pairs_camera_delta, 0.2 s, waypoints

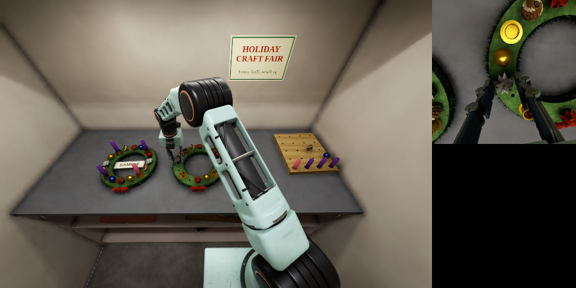R -205 77 838, 0 70 72, 100 -4 4, 38. Base. Camera 727, 0 -70 -72

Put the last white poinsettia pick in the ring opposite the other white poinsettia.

position x=+0 y=+5 z=+5 rotation rx=+0.1 ry=+0.4 rz=+0.4 grip=-8 | base forward=+0 left=+1 turn_left=+0.0
